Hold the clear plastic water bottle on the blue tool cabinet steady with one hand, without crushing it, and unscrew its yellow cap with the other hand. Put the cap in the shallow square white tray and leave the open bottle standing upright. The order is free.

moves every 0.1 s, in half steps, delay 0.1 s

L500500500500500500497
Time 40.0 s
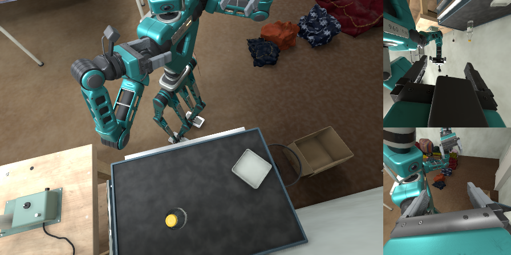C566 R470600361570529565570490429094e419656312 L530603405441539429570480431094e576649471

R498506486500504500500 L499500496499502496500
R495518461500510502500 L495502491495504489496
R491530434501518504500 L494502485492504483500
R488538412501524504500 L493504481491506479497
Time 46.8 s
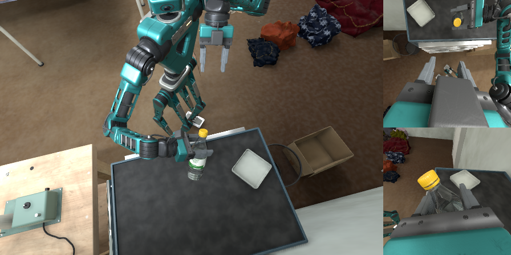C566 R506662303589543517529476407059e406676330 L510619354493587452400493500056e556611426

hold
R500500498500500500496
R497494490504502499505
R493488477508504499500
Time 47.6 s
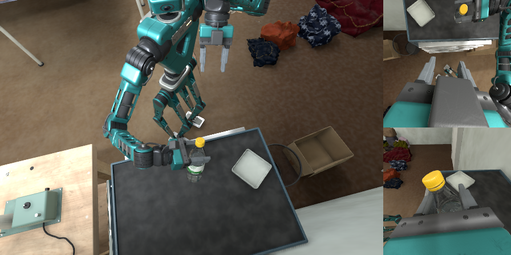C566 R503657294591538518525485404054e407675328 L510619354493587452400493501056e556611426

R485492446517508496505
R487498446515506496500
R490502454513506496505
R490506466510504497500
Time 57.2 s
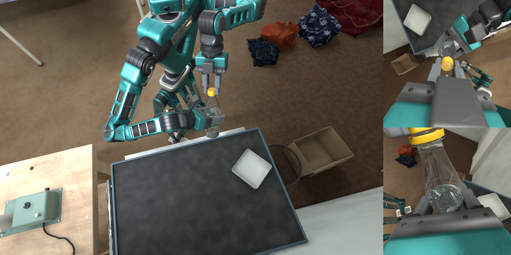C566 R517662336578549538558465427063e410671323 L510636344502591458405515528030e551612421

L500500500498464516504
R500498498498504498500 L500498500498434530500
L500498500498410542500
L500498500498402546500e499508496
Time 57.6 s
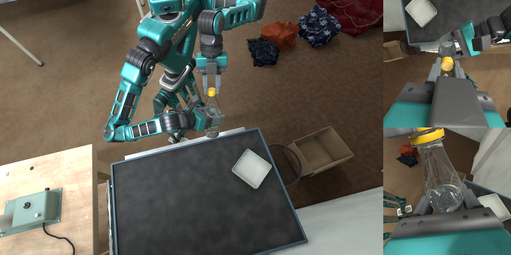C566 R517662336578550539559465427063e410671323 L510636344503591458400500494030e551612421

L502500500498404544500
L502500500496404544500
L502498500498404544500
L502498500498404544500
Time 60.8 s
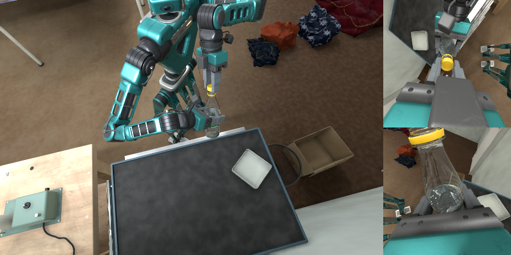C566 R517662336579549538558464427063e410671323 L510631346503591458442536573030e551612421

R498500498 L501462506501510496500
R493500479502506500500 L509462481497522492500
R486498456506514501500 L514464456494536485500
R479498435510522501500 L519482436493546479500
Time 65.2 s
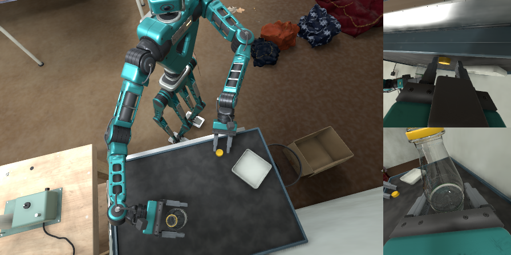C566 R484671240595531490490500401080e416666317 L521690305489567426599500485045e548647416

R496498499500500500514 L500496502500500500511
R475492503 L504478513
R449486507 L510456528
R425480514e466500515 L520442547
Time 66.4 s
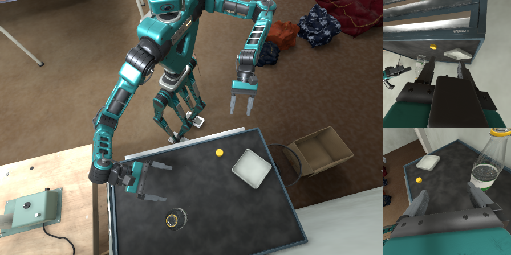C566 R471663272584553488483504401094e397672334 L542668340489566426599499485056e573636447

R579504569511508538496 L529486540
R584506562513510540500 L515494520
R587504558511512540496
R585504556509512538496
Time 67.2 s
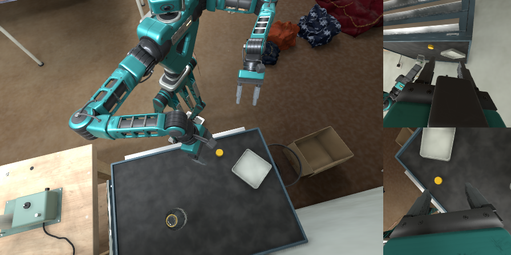C566 R508665299539591488465503407082e410626312 L547665348489567426599500485056e576635458

R565550541504506519496
R539552525503502508496 L500500500
R517544510502500500496
R504526501500500498496
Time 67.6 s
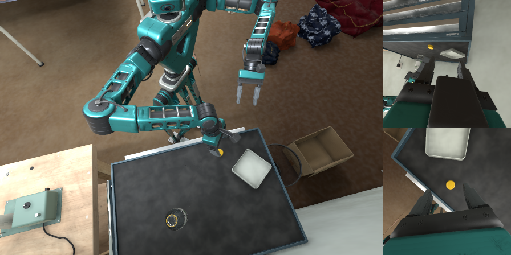C566 R519675307527595488461500408074e431608308 L547665348489567426599500485056e576635458

R500508500500500500496
R502500500500500500496
R502498498500500498496
R500500498500500498496
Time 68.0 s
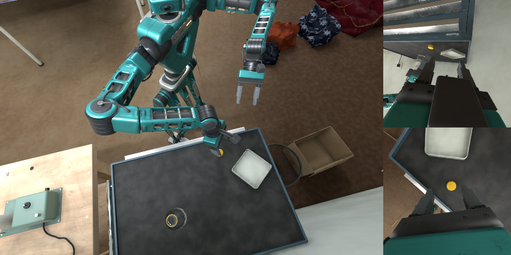C566 R520677307528595488461500408066e433608308 L547665348489567426599500485056e576635458

R498500500500500500496
R500502500500500500493
R499512496
R497524490
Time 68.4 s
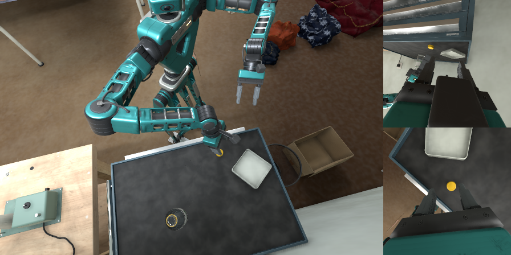C566 R520678307528595488461500408057e432609308 L547665348489567426599500485056e576635458

R498536488
R500546488
R501544490
R505534495500500500493
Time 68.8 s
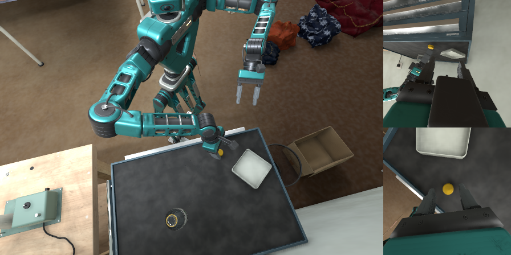C566 R519686304528595488461500408057e433611307 L547665348489567426599500485056e576635458

R504526499
R502522500500500500493
R500512498500500500497
hold
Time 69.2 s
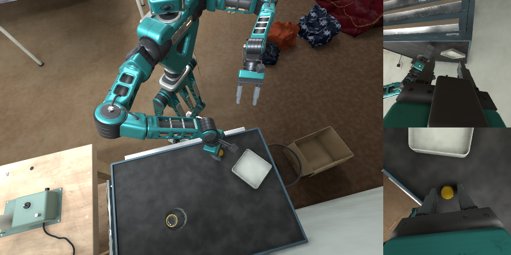C566 R520692304528595488461500408046e436612307 L547665348489567426599500485056e576635458

R500500500
R500500502500500500493
hold
R500500500500500500493
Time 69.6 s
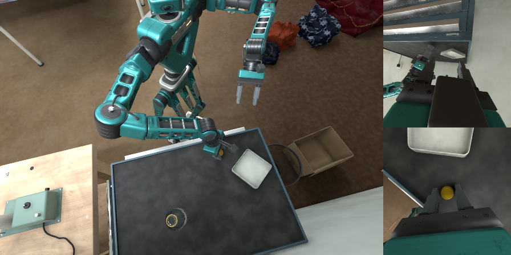C566 R520692304528595488461500408040e436612307 L547665348489567426599500485056e576635458

hold
R500498500500500500493
hold
R500500500
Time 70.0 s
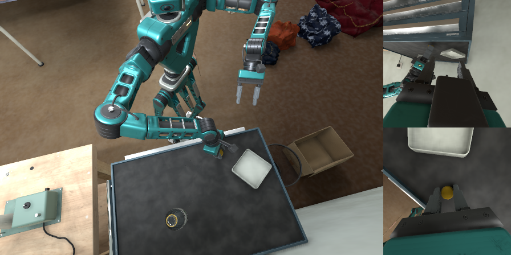C566 R520692304528595488461500408031e436612307 L547665348489567426599500485056e576635458

hold
R500500500500500500493
R500500500500500500504
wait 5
R502474498
R509448495500502500500
R530436484498510500500
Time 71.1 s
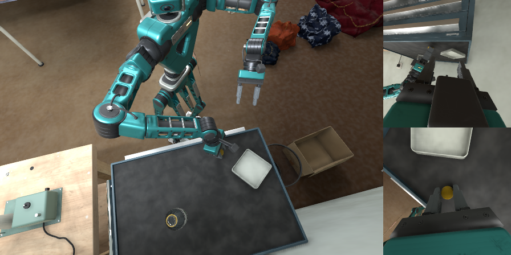C566 R520688303528595488460501408030e436611307 L547665348489567426599500485056e576635458

R554440471498516500500
R576464460498518498500
R587492451497520495500
R590504450497524495500
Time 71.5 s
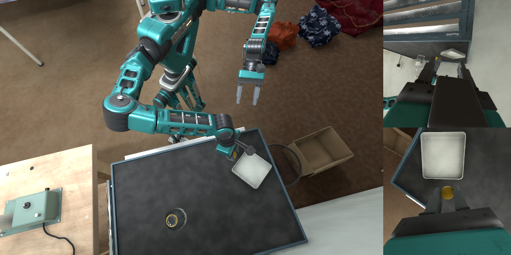C566 R534678296527595484450500414030e445605309 L547665348489567426599500485056e576635458

R585506453497524494500
R568504463497520494500e567518511
R548504474497514495500
R524502485
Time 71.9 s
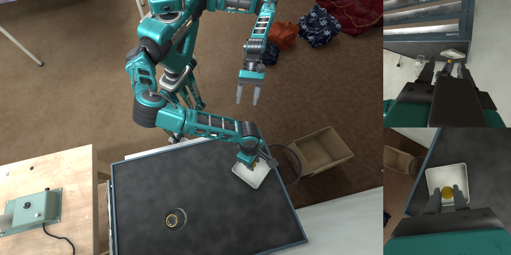C566 R550679287527594478436500423030e464606312 L547665348489567426599500485056e576635458

hold
hold
hold
R500502500
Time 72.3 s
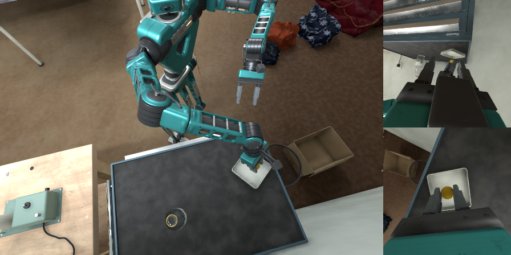C566 R552679286528593476435500424030e468607312 L547665348489567426599500485056e576635458

hold
R498510500
R496524499
R494536501
R494540501
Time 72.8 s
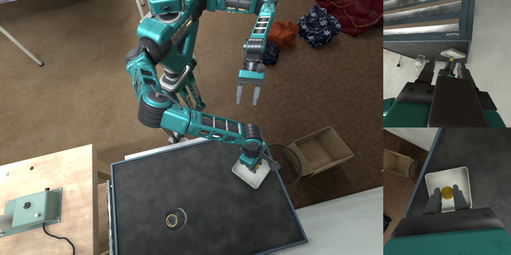C566 R552683286528593477435500424030e468608312 L547665348489567426599500485056e576635458

R496536501
R498528502
R498518502
hold
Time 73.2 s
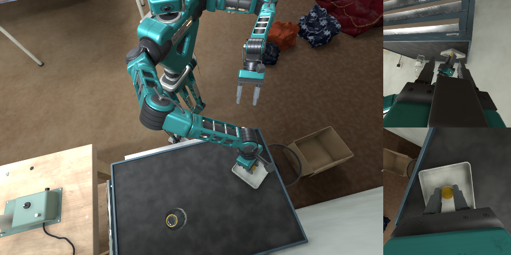C566 R551690286528593477435500424030e469610312 L547665348489567426599500485056e576635458

hold
hold
R500500500500500500515
hold
hold
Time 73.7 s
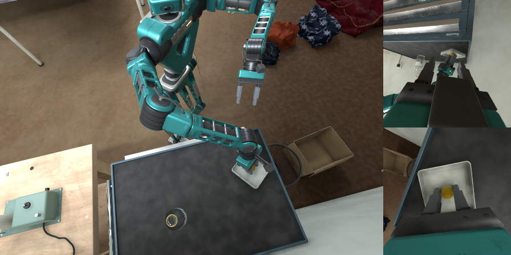C566 R551690286528593477435500424037e469611312 L547665348489567426599500485056e576635458

hold
R496486501500500500511
R491458507
R484432514
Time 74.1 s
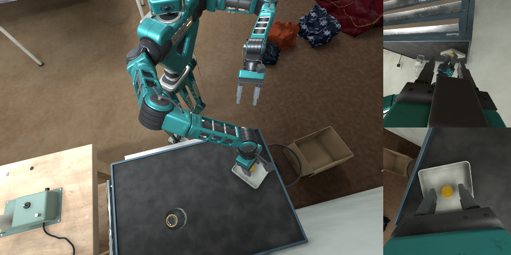C566 R550688287528593476435500424056e468610312 L547665348489567426599500485056e576635458

R473414523e455458502
R463408531e445458503
R459410537e443462504
R461424535
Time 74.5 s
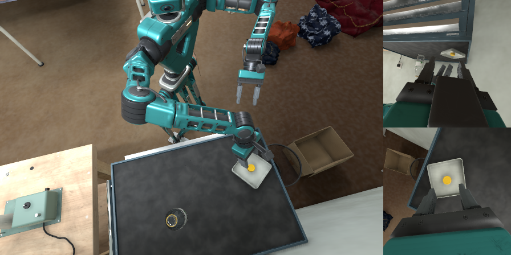C566 R544669292528593476435500424056e458601312 L547665348489567426599500485056e576635458

R468444528
R479466517
R491486507
R500498502
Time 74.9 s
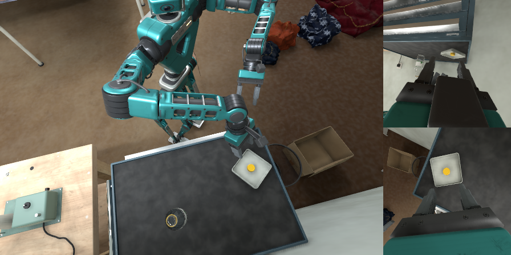C566 R537658298528593476435500424056e449596313 L547665348489567426599500485056e576635458

hold
R500500500
hold
hold
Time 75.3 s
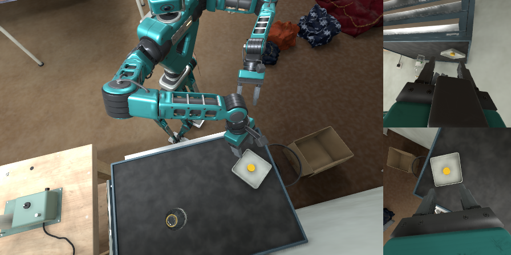C566 R537658298528593476435500424056e449595313 L547665348489567426599500485056e576635458

hold
hold
hold
hold
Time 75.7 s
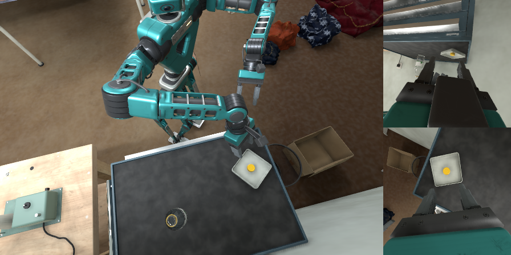C566 R537658298528593476435500424056e449595313 L547665348489567426599500485056e576635458

hold
hold
hold
hold
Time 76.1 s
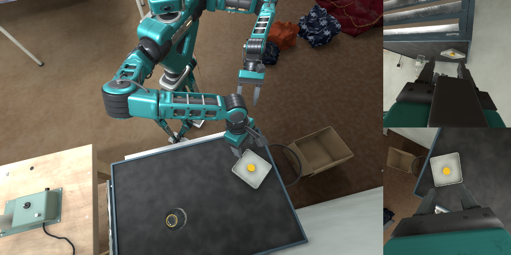C566 R537658298528593476435500424056e449595313 L547665348489567426599500485056e576635458

done
